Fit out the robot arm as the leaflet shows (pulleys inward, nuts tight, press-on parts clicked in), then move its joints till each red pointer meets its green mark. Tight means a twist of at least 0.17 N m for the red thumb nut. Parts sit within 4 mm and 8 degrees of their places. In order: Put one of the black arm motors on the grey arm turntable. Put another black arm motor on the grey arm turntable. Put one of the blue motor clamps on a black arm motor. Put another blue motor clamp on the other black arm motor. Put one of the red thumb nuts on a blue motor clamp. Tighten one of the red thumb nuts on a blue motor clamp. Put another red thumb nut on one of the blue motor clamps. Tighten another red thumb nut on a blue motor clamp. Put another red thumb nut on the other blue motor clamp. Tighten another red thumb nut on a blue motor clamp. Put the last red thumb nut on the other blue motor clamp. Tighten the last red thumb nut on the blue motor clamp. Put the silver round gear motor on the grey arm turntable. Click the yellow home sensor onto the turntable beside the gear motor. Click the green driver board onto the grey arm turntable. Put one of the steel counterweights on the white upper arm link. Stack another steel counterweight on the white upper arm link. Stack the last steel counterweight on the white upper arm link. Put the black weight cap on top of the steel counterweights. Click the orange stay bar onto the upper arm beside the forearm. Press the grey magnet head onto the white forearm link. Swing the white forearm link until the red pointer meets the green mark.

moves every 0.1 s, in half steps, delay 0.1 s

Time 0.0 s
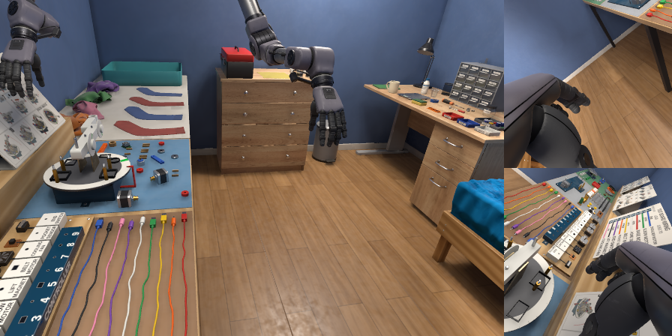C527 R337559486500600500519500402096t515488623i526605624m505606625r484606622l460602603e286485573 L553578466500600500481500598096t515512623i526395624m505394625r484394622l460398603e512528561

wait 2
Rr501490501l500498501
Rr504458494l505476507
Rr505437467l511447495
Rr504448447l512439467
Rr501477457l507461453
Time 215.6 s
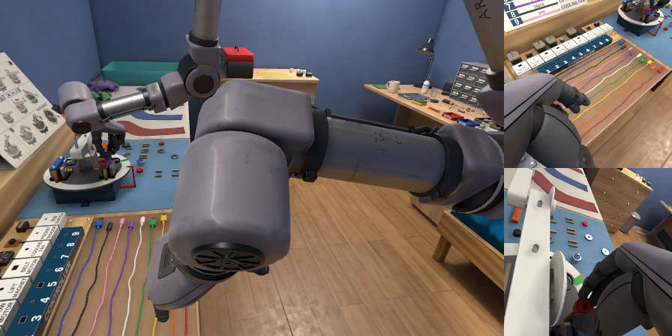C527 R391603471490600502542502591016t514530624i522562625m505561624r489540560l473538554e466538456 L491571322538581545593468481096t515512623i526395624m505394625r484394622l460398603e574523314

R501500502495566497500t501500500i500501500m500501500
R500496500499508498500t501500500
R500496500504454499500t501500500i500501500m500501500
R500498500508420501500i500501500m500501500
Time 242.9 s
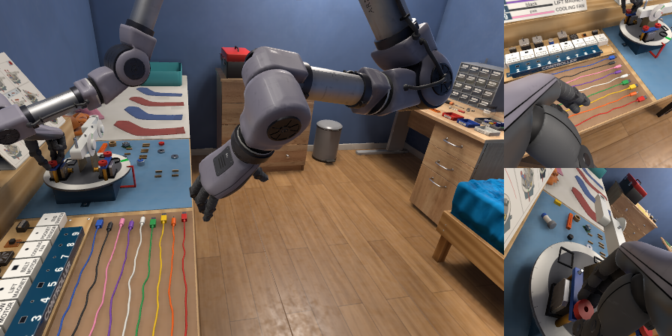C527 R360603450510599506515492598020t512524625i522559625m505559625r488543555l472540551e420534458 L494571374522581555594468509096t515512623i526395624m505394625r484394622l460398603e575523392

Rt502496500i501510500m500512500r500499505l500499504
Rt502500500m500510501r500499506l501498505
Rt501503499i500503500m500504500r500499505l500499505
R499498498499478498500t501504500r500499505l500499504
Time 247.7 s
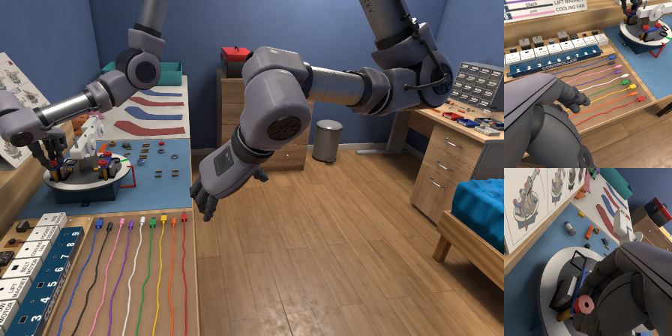C527 R360603449510599506499494600018t514530624i522564625m505562625r488543556l472540551e426536460 L494571374522581555594468509096t515512623i526395624m505394625r484394622l460398603e575523392

R498496501504522498500t501499500m500500499
Rt501499500i500501500m500501499
R498498501500502500500t501499500i500502500m500502500
R498500501t501495500i500505500m500506500r500499502l500499501
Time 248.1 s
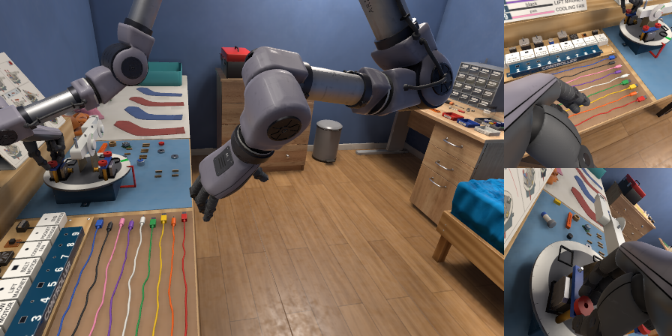C527 R360603449511599507516492598021t514528625i522565625m505563625r488543556l472540551e419533456 L494571374522581555594468509096t515512623i526395624m505394625r484394622l460398603e575523392

Rt501496500r500499505l500499504
Rt500498500i500502500r500499505l500499504
R502498499497480499500r500499506l500499505
R502496499495448498500r500499505l500499505
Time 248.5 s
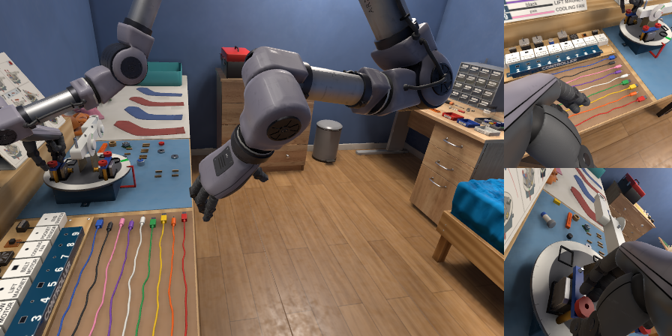C527 R359603449511599506514492599030t515524625i522569625m505569625r488541560l473539554e419533456 L494571374522581555594468509096t515512623i526395624m505394625r484394622l460398603e575523392

R504498498491420500500r500499504
R502498499488404498500r500499503
R503500501488398498500l500500501
R501500502488392498500r500500501
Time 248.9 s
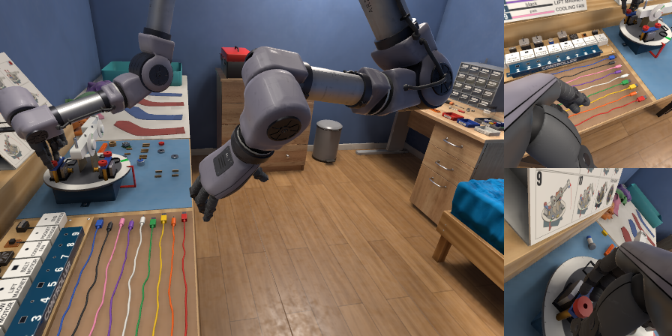C527 R360602449510599505454500589029t515525625i522569625m505569625r489540566l473538559e433539464 L494571374522581555594468509096t515512623i526395624m505394625r484394622l460398603e575523392

R501500502488394498500
R500500500487394499500
R502500499487394499500
R501498502487394499500
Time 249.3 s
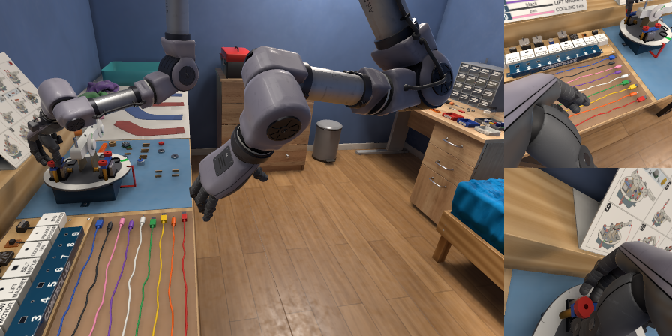C527 R360602449508600504407506537029t515525625i522568625m505569625r489540566l473538559e448541481 L494571374522581555594468509096t515512623i526395624m505394625r484394622l460398603e575523391

R499498503487394499500
R499500503486392497500
R501500502486392497500
R499498503486394497500
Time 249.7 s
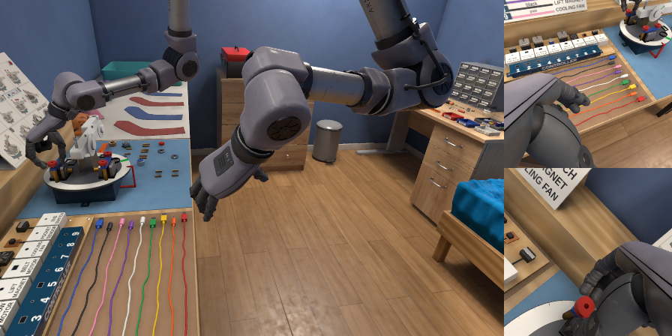C527 R360602449507600502415507448029t515525625i522568625m505569625r489540566l473538559e446538502 L494571374522581555594468509096t515512623i526395624m505394625r484394622l460398603e575523391

R498498501485394496500
R496498502487394495500
R496496502487394495500
R498496501486394493500t500502499i500501500
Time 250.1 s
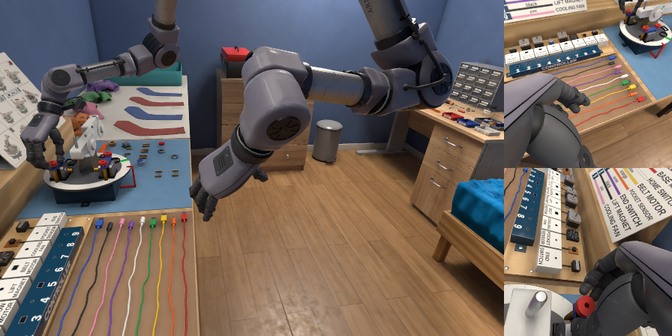C527 R360603450508600500469502405029t515525625i522568625m505569625r489540566l473538559e428531514 L494571374522581555594468509096t515512623i526395624m505394625r484394622l460398603e575523392

R496494500486394493500t500505499i500497500m500497500
R497496499487392495500t500506500i500496500m500496500
R498498496489400494500t500504500m500496500
R499502498491414495500t500503500i500496500m500496500
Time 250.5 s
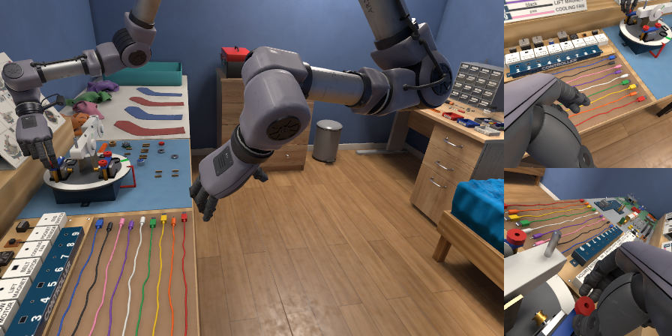C527 R360602450511599499555492417022t515529624i522566625m505566625r489540566l473538559e410529500 L494571374522581554594468509096t515512623i526395624m505394625r484394622l460398603e575523392

R499502498497460497500t501500500i500501500m500501500
R501500497504526498500t501508498i500497499m500497499r500500499l500500499
R503500501509572500500t502518494i499493497m500494497r500500497l500500497
R503502501511594500500t502525491i499489497m500489496
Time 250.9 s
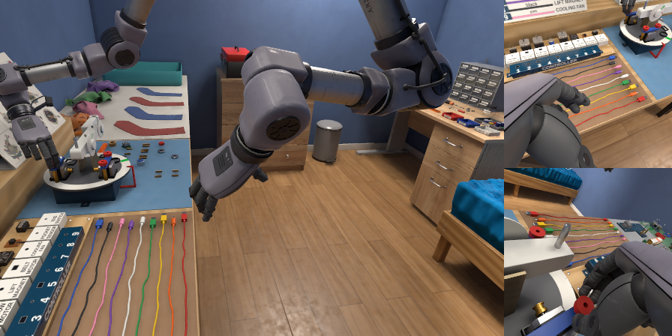C527 R360603449513599499568490428021t515529624i522565625m505565625r489540566l473538559e405528491 L493571374522581555594468509096t515512623i526395624m505394625r484394622l460398603e575523392

R504500498512606502500r500500497
R504500498510610502500t504523492i499488497r500500497l500500498
R504500498508608503500l500500498
R503500497509608505500r500500497l500500498
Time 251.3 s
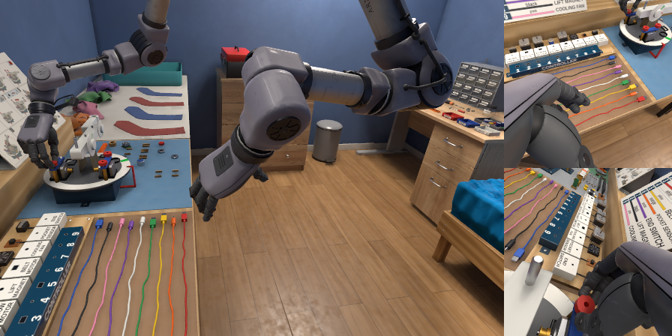C527 R360603450511599499490500400016t513532624i522563625m505562624r489540562l473538556e419530511 L494571374522581555594468509096t515512623i526395624m505394625r484394622l460398603e575523391

R503500497511608504500t505521492i499490497m500492497r500500497l500501498
R501500497511608504500t505520493i499491497m500494498l500501498
R500500496511610504500t505518494i499492497r500501497l500501498
R500500496512610503500t504517494m500495498l500501498
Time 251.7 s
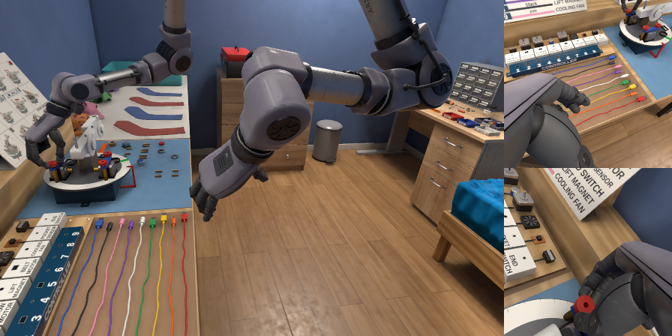C527 R360603450508600499421506439016t514532624i522563625m505562624r489540558l473539553e439535510 L494571374522581555594468509096t515512623i526395624m505394625r484394622l460398603e575523392

R500500496515610504500t503516495i499493498
R498500496515608504500m500496498r500502499l500501499
R498500496512610503500t503517494i499492498m500495498
R498500496512608503500t503518494
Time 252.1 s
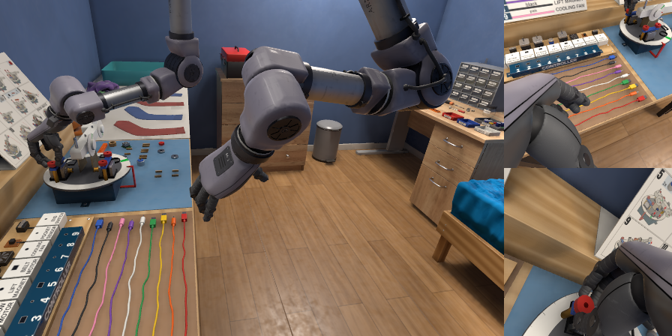C527 R360603449507600502402507516016t514531624i522563624m505562624r488542556l472540551e450541490 L494571374522581554594468509096t515512623i526395624m505394625r484394622l460398603e575523392

R497500497514608503500
R497498497514608503500
R497498499513608501500t504519494
R496498500513606501500t504517494
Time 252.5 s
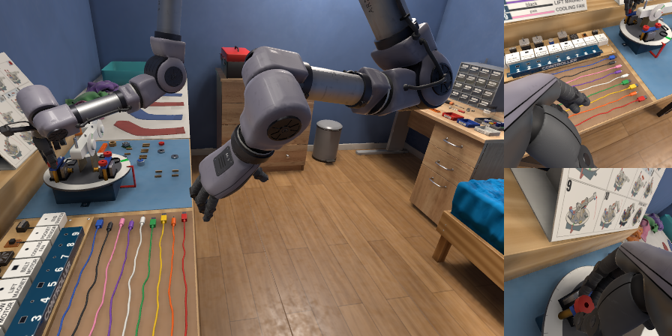C527 R360603449508600504445501583016t514532624i522563625m505562624r488543556l472540551e441541470 L494571374522581554594468509096t515512623i526395624m505394625r484394622l460398603e575523392

R496498500513598501500t502508498i500496499m500498499
R496498502511586500500t499500500i500499500m500500499
R497498503508560499500t500499500i500501500m500501500
R499498503
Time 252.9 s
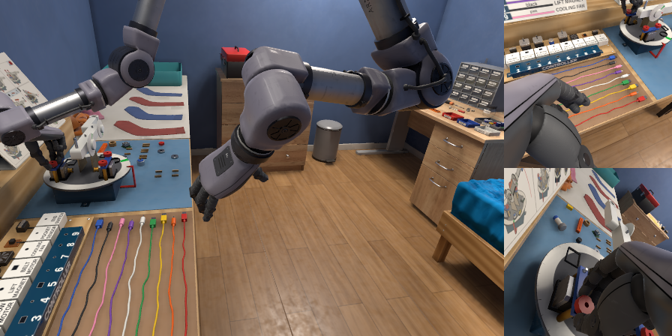C527 R360603449510599506509493599019t513530624i522564625m505563624r488543556l472540551e423535458 L494571374522581555594468509096t515512623i526395624m505394625r484394622l460398603e575523392

R500498500502506499500t501500500i500501500m500501500
Rt501500500i500502500m500502500
Rt501497500i500503500m500503500
Ri500502500
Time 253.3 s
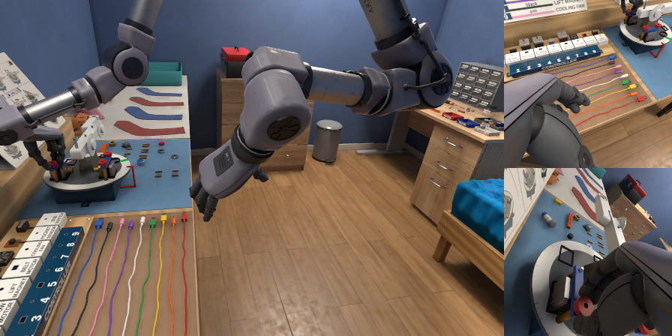C527 R360603449511599506515492599021t513528624i522565625m505564624r488543556l472540551e420533457 L494571374522581555594468509096t515512623i526395624m505394625r484394622l460398603e575523392

Ri500501500
R500498500497478499500t501498500m500501500r500499504l500499503
R498496501495448498500i500501501m500502501r500498506l501498505
R502498499491422500500r500497507l501498506
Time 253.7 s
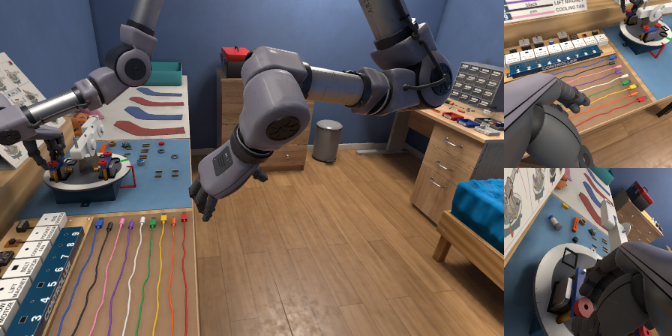C527 R359602449511599506503493600027t514525624i522567625m505567624r488542558l472539553e421534457 L493571374522581555594468509096t515512623i526395624m505394625r484394622l460398603e575523392

R502500499489404500500i500501500r500499505l500499505
R503500501488396498500i500501500m500501500r500500504
R501500502488394498500l500500502
R501500502488394498500r500500502
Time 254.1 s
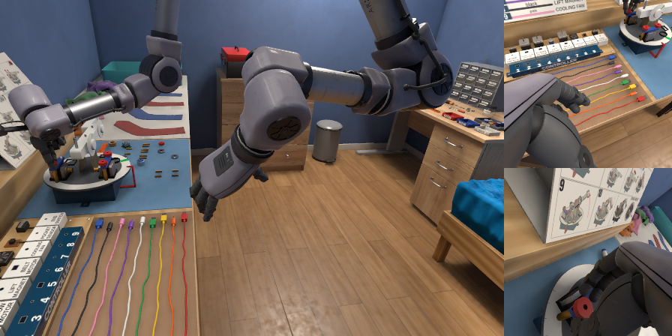C527 R360602449509599505436501577029t515525624i522568625m505569625r489540565l473538559e439540468 L494571374522581555594468509096t515512623i526395624m505394625r484394622l460398603e575523392

R503500501488392498500
R503500501487394499500
R500500500487392499500
R499498503486392497500
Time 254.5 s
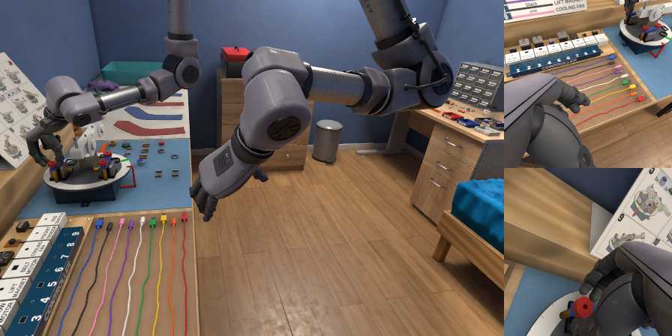C527 R360602449507600504402506516029t515525624i522569625m505569625r489540566l473538559e450541487 L494571374522581555594468509096t515512623i526395624m505394625r484394622l460398603e575523391

R499498503486392497500
R499498503486394497500
R500498500485392496500
R498498501487396495500
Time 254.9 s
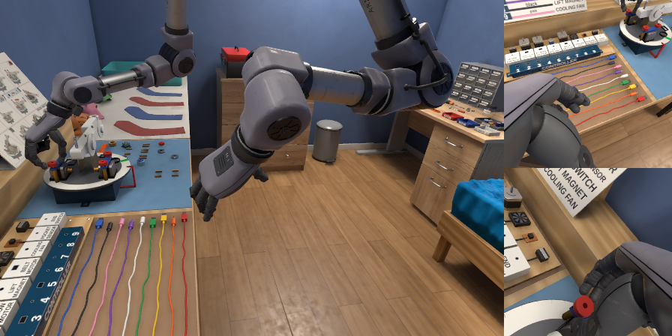C527 R360602450507600501428506430029t515525624i522569625m505569625r489540566l473538559e442536508 L494571374522581555594468509096t515512623i526395624m505394625r484394622l460398603e575523391

R498498501487394495500
R498498501485392496500
R496496502485394496500t500501500i500499500
R496496500487394495500t500504500i500495500m500496500
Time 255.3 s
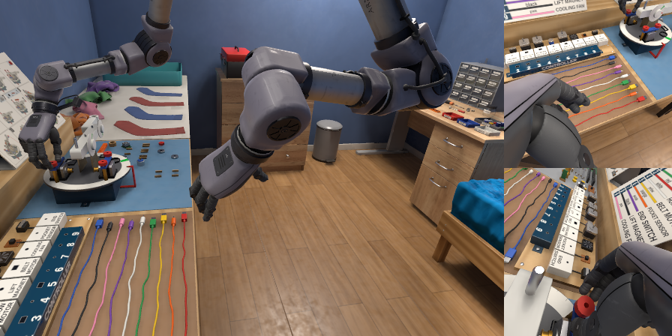C527 R360603450509600499501499400029t515525624i522569625m505569625r489540566l473538559e422530513 L494571374522581555594468509096t515512623i526395624m505394625r484394622l460398603e575523392

R497496499489392494500t500505500i499494500m500495500
R499498498489402494500t500505500i499494500m500495500
R499502498491420495500t500504500m500495500
R500502500498468496500t501506498i500496498m500498499r500500499
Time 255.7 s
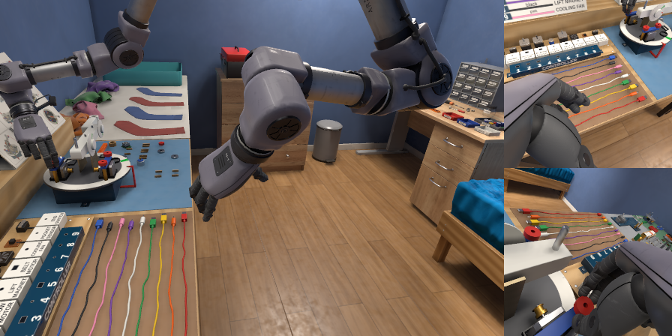C527 R360603450512599498569490428020t515529624i522564626m505564625r489540566l473538559e406529494 L494571374522581554594468509096t515512623i526395624m505394625r484394622l460398603e575523392

R500502500506530498500t501514495i499491497m500495497r500500497l500500498
R502502504511574500500t502520493i499489496m500493496
R503500501512598502500r500500497l500500497
R503500501510604502500t504520493i499487496m500491497r500500497
